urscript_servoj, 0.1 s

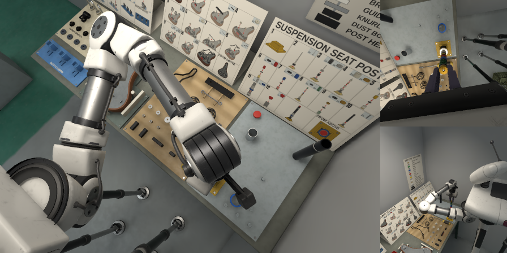R joints -27 98 66 136 -113 -100 156, 469 -205 277, 0 -1 -100, -100 -3 0, 20. Torso joints 663. Base. Camera 423 -233 790, 19 26 -95, 60 -80 -9
servoj([-0.4759, 1.7090, 1.1484, 2.3659, -1.9672, -1.7523, 2.7225])
rq_move(210)
set_torso([0.663])
set_base([0.000, 0.000, 0.0000])

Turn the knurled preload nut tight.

servoj([-0.4740, 1.7081, 1.1483, 2.3654, -1.9681, -1.7527, 2.7292])
rq_move(177)
